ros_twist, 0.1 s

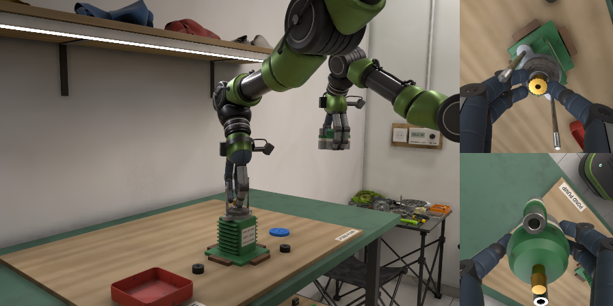R 593 -373 249, 0 0 -100, -75 66 0, 49, tips 0 -33 145, 12 34 146, -12 33 146. L 642 4 146, 6 -5 -100, -80 59 -7, 20, tips 0 20 144, 12 -17 146, -12 -16 146. Base. Camera 60 715 366, 64 -76 -12, -76 -65 0

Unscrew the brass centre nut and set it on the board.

right_twist: {linear: {x: 0.000, y: 0.000, z: 0.000}, angular: {x: 0.00, y: 0.00, z: 0.00}}
right_gripper: {position: 0.034}
right_thumb: {thumb_x: 0.000, thumb_y: 0.000, thumb_z: 0.000}
right_index: {index_x: 0.000, index_y: 0.000, index_z: 0.000}
right_middle: {middle_x: 0.000, middle_y: 0.000, middle_z: 0.000}
left_twist: {linear: {x: 0.000, y: 0.000, z: 0.000}, angular: {x: 0.00, y: 0.00, z: 0.00}}
left_gripper: {position: 0.018}
left_thumb: {thumb_x: 0.000, thumb_y: 0.000, thumb_z: 0.000}
left_index: {index_x: 0.000, index_y: 0.000, index_z: 0.000}
left_middle: {middle_x: 0.000, middle_y: 0.000, middle_z: 0.000}
cmd_vel: {linear: {x: 0.000, y: 0.000}, angular: {z: 0.00}}
